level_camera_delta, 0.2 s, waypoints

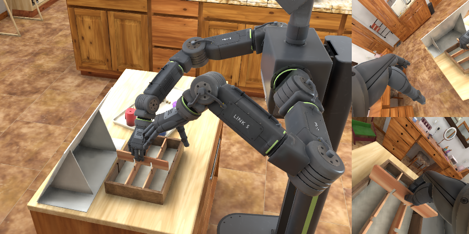R -112 935 1076, 1 100 3, -31 3 -95, 2, tips 12 32 104, 16 46 105, 4 47 106, -8 34 55, -18 33 50. L -15 617 769, 0 100 0, 100 0 -9, 81, tips 13 10 103, 18 -89 104, 3 -90 105, -11 -90 102, -24 -88 86. Base. Camera 1809, 1 57 82, 100 -1 0

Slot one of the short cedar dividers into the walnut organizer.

R500501500498499501498t501510496i500493498m500497499r500500500l500500499 L500500500 B500500500
